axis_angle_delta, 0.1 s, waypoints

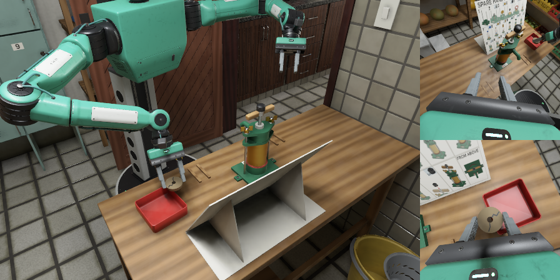R 561 -310 90, 46 -18 -87, -38 -93 -1, 57. L 616 252 314, 39 -60 -70, -84 -55 1, 42. Base. Camera 1154 -720 768, -57 57 -59, 72 69 -3

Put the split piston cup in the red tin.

right position: 0.4 -5.7 -0.1; rotation: -0.92 0.40 -0.01 0.7; gripper: 4.6
left position: 0.0 0.1 0.0; rotation: -0.71 -0.52 -0.47 0.3
